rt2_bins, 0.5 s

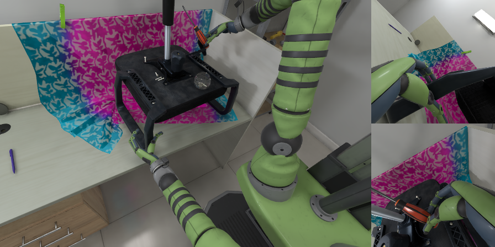R -13 -802 404, 79 -10 -61, -34 -89 -30, 27, tips 16 18 147, 23 60 144, 7 60 144. L 387 -591 138, -49 -87 0, -87 49 0, 89, tips 16 13 142, 24 -91 144, 6 -91 144. Camera 537 -124 785, -39 -52 -76, -87 49 11

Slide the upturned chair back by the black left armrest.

0 150 45 111 85 167 131 229 128 128 128 128 128 128 128 128 128 136 138 128 128 128 128 99 127 125 129 128 128 128 128 128 128
